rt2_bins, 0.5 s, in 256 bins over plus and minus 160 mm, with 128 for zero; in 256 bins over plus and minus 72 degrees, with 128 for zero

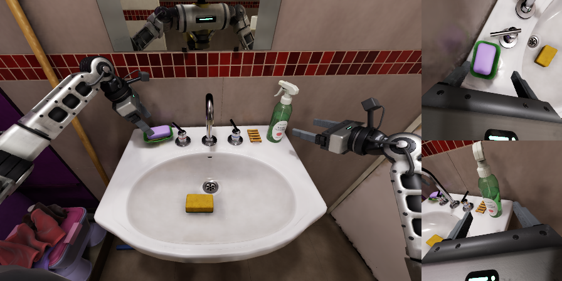R 602 -138 961, 63 70 -34, 74 -67 0, 90. L 514 370 932, 27 -27 -92, -80 -60 -6, 92. Base. Head 17 42. Camera 120 24 1278, 71 22 -67, 29 -96 0

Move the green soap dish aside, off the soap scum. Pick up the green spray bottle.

0 134 134 121 128 128 128 46 135 128 118 128 128 128 42 128 128 128 128 128
